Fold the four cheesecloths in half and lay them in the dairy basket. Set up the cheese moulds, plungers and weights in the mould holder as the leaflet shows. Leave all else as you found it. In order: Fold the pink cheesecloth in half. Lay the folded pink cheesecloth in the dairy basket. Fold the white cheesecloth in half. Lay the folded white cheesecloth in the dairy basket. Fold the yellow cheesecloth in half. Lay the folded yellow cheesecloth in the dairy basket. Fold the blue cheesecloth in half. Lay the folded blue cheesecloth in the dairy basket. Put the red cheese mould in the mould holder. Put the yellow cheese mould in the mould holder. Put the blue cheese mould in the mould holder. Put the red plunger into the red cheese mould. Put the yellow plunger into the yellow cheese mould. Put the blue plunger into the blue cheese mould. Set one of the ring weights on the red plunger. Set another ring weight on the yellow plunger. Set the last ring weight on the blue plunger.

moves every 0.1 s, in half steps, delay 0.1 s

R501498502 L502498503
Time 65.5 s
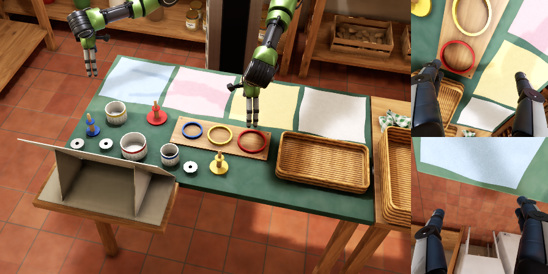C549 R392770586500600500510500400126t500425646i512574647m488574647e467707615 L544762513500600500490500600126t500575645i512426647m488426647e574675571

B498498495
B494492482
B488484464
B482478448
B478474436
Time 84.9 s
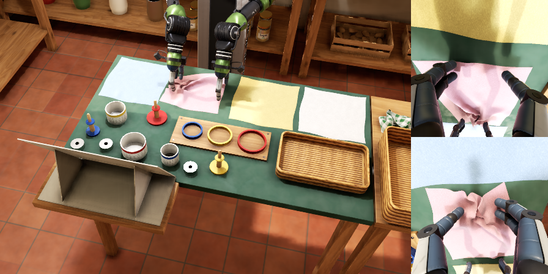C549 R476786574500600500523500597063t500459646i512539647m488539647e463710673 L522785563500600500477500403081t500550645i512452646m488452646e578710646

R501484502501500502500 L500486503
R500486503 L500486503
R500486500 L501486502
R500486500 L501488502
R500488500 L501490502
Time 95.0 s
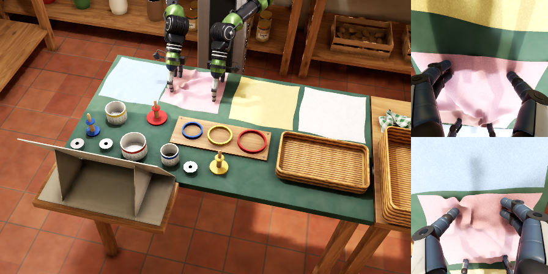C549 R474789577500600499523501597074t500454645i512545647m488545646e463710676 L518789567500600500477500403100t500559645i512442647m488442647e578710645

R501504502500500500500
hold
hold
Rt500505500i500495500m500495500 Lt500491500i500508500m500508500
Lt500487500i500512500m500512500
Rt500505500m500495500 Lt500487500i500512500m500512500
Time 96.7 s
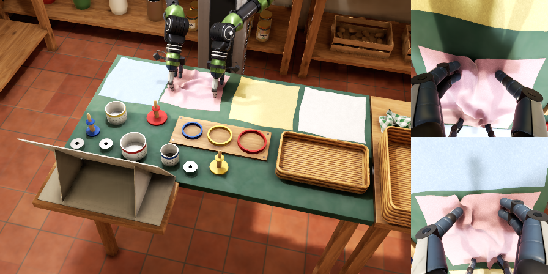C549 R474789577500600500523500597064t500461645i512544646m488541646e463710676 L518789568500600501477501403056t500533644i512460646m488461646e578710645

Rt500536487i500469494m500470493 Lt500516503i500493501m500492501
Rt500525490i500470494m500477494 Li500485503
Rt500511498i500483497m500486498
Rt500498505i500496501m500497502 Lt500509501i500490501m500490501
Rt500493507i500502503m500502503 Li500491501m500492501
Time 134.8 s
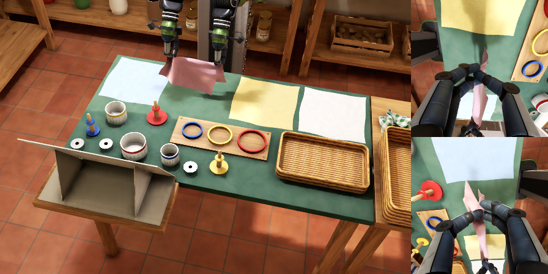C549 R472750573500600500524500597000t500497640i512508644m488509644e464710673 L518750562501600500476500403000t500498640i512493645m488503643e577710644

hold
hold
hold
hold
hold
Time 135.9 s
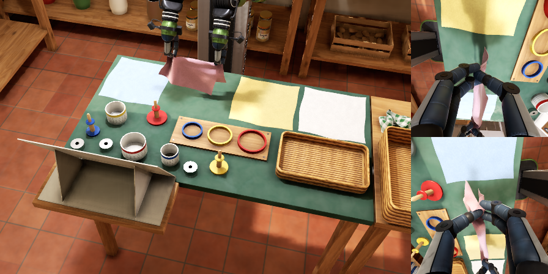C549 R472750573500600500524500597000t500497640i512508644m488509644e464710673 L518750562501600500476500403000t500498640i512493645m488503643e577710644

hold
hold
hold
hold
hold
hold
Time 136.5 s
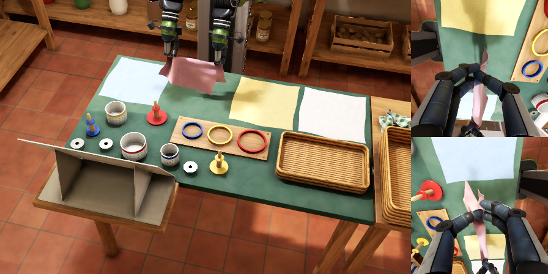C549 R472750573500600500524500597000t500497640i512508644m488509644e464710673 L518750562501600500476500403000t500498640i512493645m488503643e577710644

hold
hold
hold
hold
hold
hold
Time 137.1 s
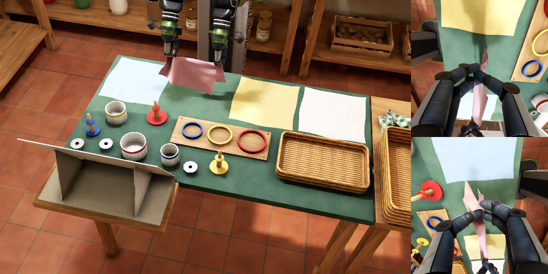C549 R472750573500600500524500597000t500497640i512508644m488509644e464710673 L518750562501600500476500403000t500498640i512493645m488503643e577710644

hold
hold
hold
hold
hold
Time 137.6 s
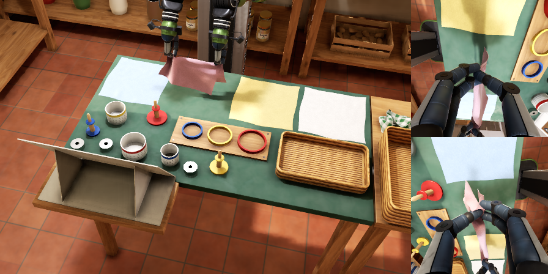C549 R472750573500600500524500597000t500497640i512508644m488509644e464710673 L518750562501600500476500403000t500498640i512493645m488503643e577710644

hold
hold
hold
hold
hold
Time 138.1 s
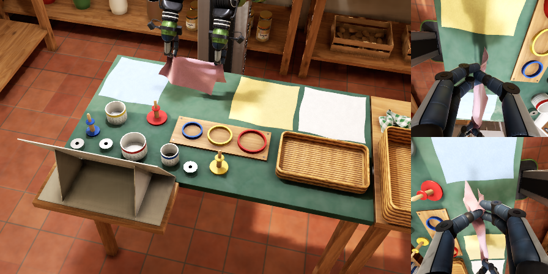C549 R472750573500600500524500597000t500497640i512508644m488509644e464710673 L518750562501600500476500403000t500498640i512493645m488503643e577710644

hold
hold
hold
hold
hold
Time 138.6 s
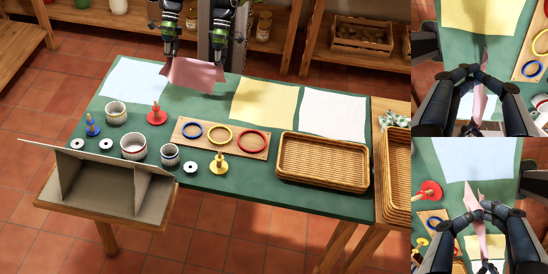C549 R472750573500600500524500597000t500497640i512508644m488509644e464710673 L518750562501600500476500403000t500498640i512493645m488503643e577710644

Rm500480490
hold
hold
hold
hold
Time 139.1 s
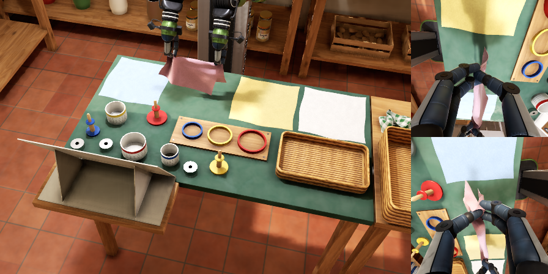C549 R472750573500600500524500597000t500497641i512508644m488509644e464710673 L518750562501600500476500403000t500498640i512493645m488503643e577710644

hold
hold
hold
hold
R499500488497500500500 L502500489498500501500
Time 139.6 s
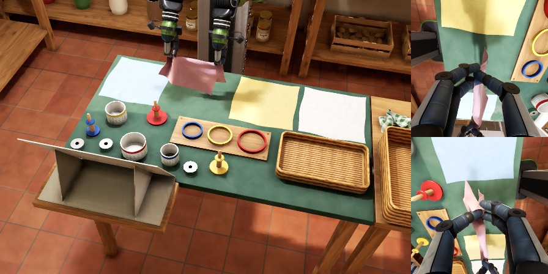C549 R472750573500600500524500597000t500497641i512508644m488509644e464710673 L518750562501600500476500403000t500498640i512493645m488503643e577710644

R501502474 L501502474
R499506463496498501500 L501506462497500502500
R499508456 L501508454
R499510453496498501500 L501510454496498501500
R501510454496500501500 L501510454494498502500
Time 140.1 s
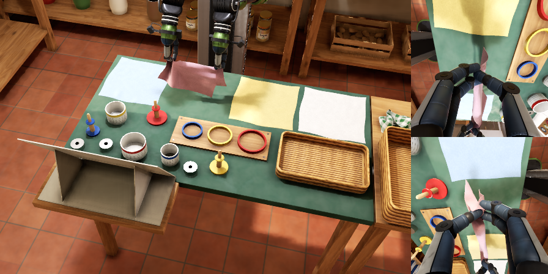C549 R472751567499600499523501597000t500497641i512508644m488509644e464710670 L518751556500600499476499403000t500498640i512493645m488503643e575710642

R500512457496500501500 L502512456
R501514459494500502500 L501514459494500502500
R501516462493500500500 L501516462494500502500
R501520464493500500500 L502520466494500502500
R502522469493500500500 L502522469494500502500
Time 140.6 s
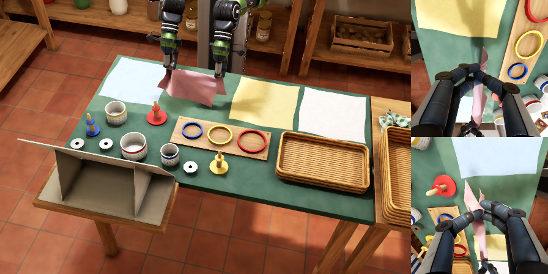C549 R472754558499600496523505597000t500497641i512508644m488509644e465710663 L518754547499600496477495403000t500498640i512493645m488503643e572710638

R502524473 L502524473494500502500
R502526479494500502500 L503526478494500502500
R502528486494500502500 L502528483493500500500
R501528492491500502500 L501528492493500500500
R502530499 L502532499493500500500
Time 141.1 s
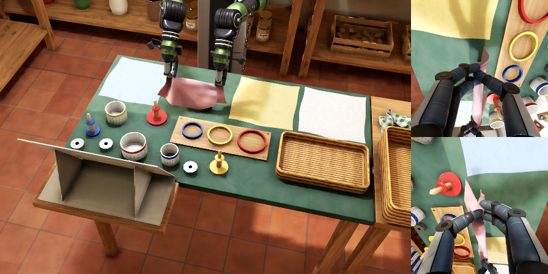C549 R472760553498600492523508597000t500497641i512508644m488509644e466710660 L519759542498600492477492403000t500498640i512493645m488503643e571710636

R502536506491500502500 L500536507492500503500
R504540512 L502540513492500503500
R504544519491500502500 L504542519492500503500
R506544521491500502500 L505544524491500502500
R505542526490500503500 L508544527491500502500
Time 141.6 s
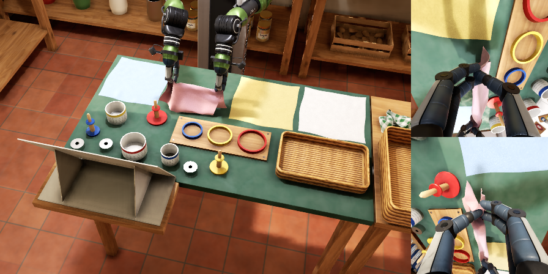C549 R473767554497599487523513596000t500497641i512508644m488509644e465710663 L519767543496599487477487404000t500498640i512493645m488503643e572711639

R507540530490500503500 L507540530490500503500
R509538536487500502500 L508538534488500504500
R510538540485500504500 L507538540485500504500
R511536544484500502500 L509538546484500505500
R511536547485498504500 L511534547482500503500
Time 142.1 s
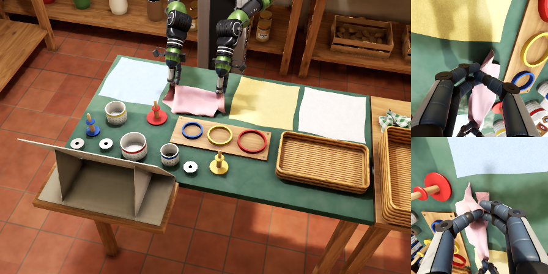C549 R474775560495598479523522595000t500497641i512508644m488509644e464710671 L520775549495598480478479405000t500498640i512493645m488503643e577710645

R511534547485498504500 L512532549484500505500
R511532547485500504500 L511530547484500505500
R511528547485500504500 L511528547485500504500
R511524544487500502500 L511526544488500504500
R510520540488500501500 L511522542490500503500
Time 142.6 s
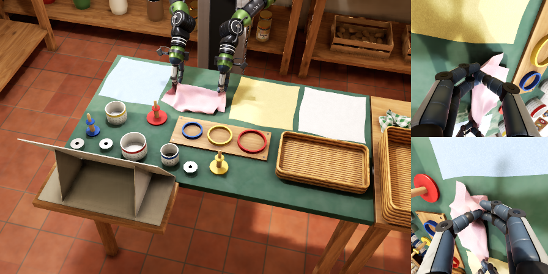C549 R476781568493595470522531592000t500497641i512508644m488509644e461709680 L522781557492595469479468408000t500498640i512493645m488503643e584709652

R509518538491500502500 L509518538
R508514534493500500500 L508514534494502502500
R508514534494500502500 L507512532494502502500
R507512532 L508512531
R507510530496500501500 L507510530496500501500
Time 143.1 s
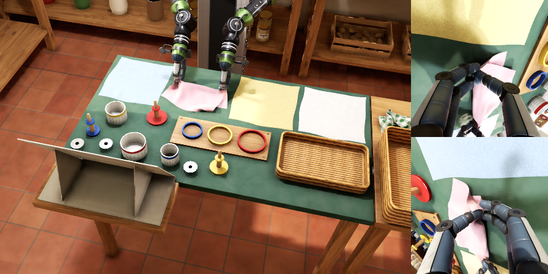C549 R478785575492593464521537590000t500497641i512508644m488509644e457708685 L524785564491593465479463409000t500498640i512493645m488503643e589707656

R506510528496500501500 L506510528496500501500
R505508526 L506508525
R505506524 L505506524
R504504522 L506504521
R504502515498500501500 L505502516
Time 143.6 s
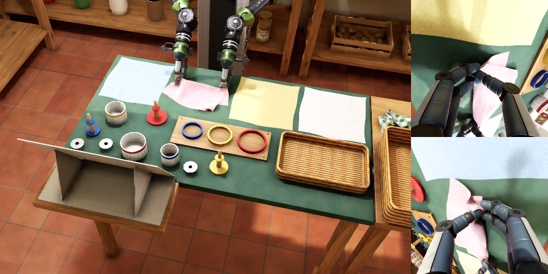C549 R479786580491592462521539590000t500497640i512508644m488509644e454707688 L525786569490592463479461410000t500498640i512493645m488503643e593706657

hold
L501500504
hold
hold
hold
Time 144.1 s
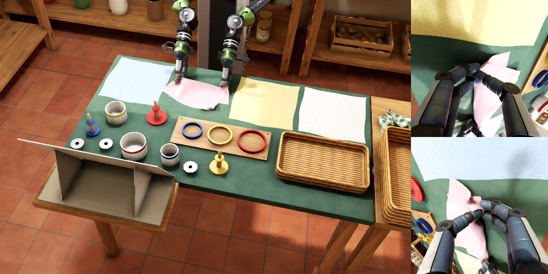C549 R479787581491592462521539589000t500497640i512508644m488509644e453707689 L526787571490592463479461410000t500498640i512493645m488503643e595706658

hold
hold
R498500501
hold
hold
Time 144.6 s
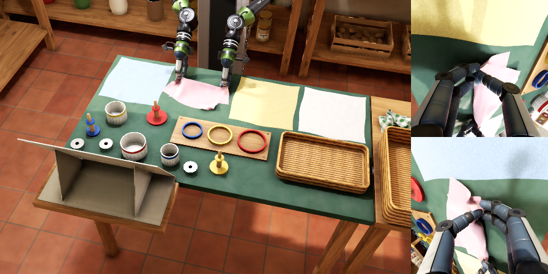C549 R479787581491592462521539589000t500497640i512508644m488509644e453707689 L526787570490592463479461410000t500498640i512493645m488503643e595706658

hold
R501500502
hold
hold
hold
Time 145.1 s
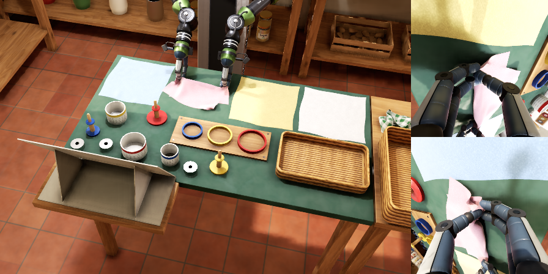C549 R479787581491592462521539589000t500497641i512508644m488509644e453707689 L526787570490592463479461410000t500498640i512493645m488503643e595706658

hold
hold
hold
hold
hold
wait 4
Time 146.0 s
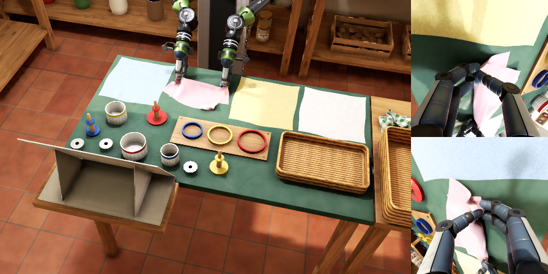C549 R479787581491592462521539589000t500497641i512508644m488509644e453707689 L526787570490592463479461410000t500498640i512493645m488503643e595706658

hold
hold
hold
hold
hold
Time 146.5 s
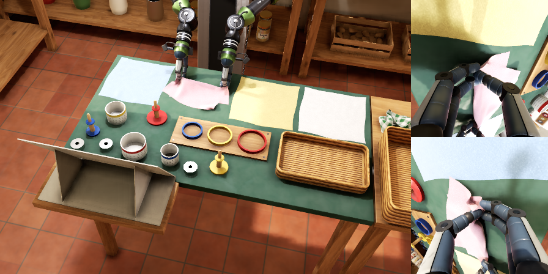C549 R479787581491592462521539589000t500497641i512508644m488509644e453707689 L526787570490592463479461410000t500498640i512493645m488503643e595706658

hold
hold
hold
hold
hold
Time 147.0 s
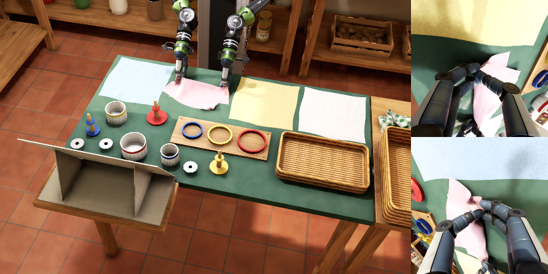C549 R479787581491592462521539589000t500497641i512508644m488509644e453707689 L526787570490592463479461410000t500498640i512493645m488503643e595706658

hold
hold
hold
hold
hold
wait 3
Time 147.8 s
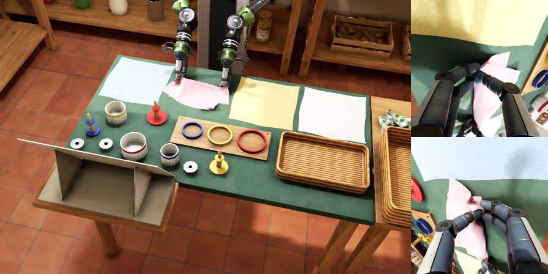C549 R479787581491592462521539589000t500497641i512508644m488509644e453707689 L526787570490592463479461410000t500498640i512493645m488503643e595706658

hold
hold
hold
hold
hold
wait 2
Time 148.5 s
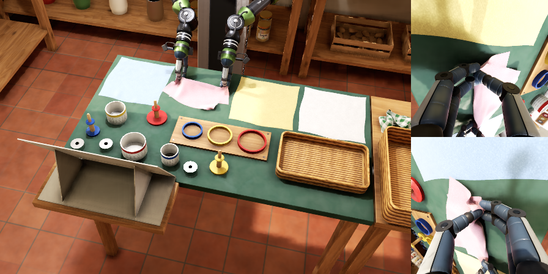C549 R479787581491592462521539589000t500497641i512508644m488509644e453707689 L526787570490592463479461410000t500498640i512493645m488503643e595706658

hold
hold
L500500503497498500500
Rt500515491i500488494m500486493 Lt500486490i500515492m500511493
Rt500494500i500505500m500503499 Lt500508501i500497499m500489501
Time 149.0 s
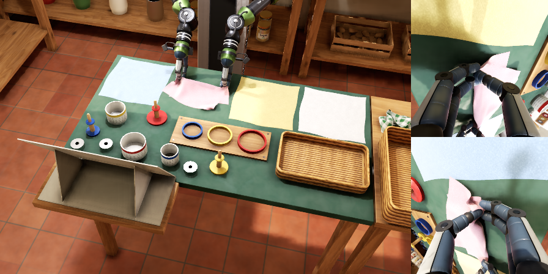C549 R479787581491592462521539589000t500497641i512508644m488509644e453707689 L526787570490592462479461410000t500498640i512493645m488503643e595706658

Rt500474505i500521503m500520503 L501500502t500525505i500479502m500473504
R501498504t500469505i500525503m500524503 L502500503t500531505i500476502m500467503
Rt500474504 Lt500530505i500478502
R502498506t500488501 L502498506t500517501m500484500
R500498507502500499500m500505500 Lm500493500
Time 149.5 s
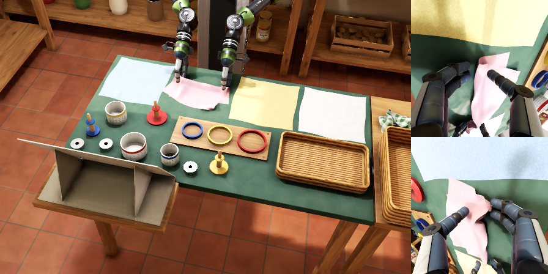C549 R479787582491592462521540589043t500469645i512529646m488529647e453706689 L526787571491592461479460411036t500526645i512472646m488474646e595706657

R502498509m500504500 L502496509502500499500i500495500
R502494513504500499500i500503500m500504500 L501494512
R504490515i500503500 L504488515503500498500i500496500
R505484516504500499500i500501500m500501500 L503484518504500499500
R504480515506500498500 L504480515506500498500i500500501
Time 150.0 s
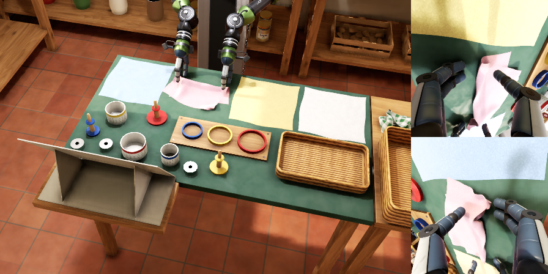C549 R480786583491593463521538590051t500466646i512534646m488534646e452706690 L526786572491592462479461410050t500534645i512466646m488468646e596706658

R502478513507500500500i500499500m500499500 L504478515509500498500i500501500
R503476508509500498500 L502476509509500498500
R501476504509500498500 L501476504509500498500
R499474498509500498500 L500476497508500497500
R499474496509500498500 L498474494509500498500
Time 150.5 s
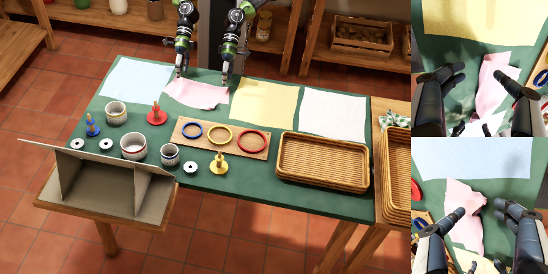C549 R480782586492594467522533592051t500465646i512533646m488534646e451705692 L527782575492594467479466408050t500534645i512467646m488467646e598705659

R498472491510500497500 L498472491510500497500
R497472490510500497500 L497470490510500497500
R496470488510500497500 L496470488510500497500
R496468485510500497500 L496468485510500497500
R497468482512500496500 L496468485513500498500
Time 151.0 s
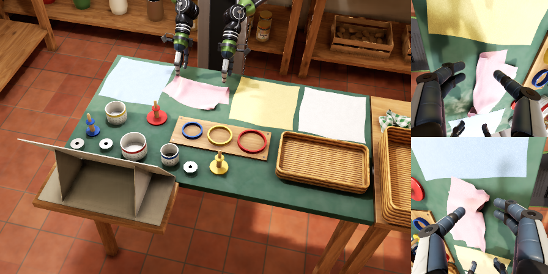C549 R480777584494596474522527594051t500465646i512533646m488533646e453706691 L526777573494596473478472406050t500534645i512467646m488467646e596705660

R497470482512500496500 L496470485513500498500
R497478490509500498500 L496478488
hold
hold
R500498500
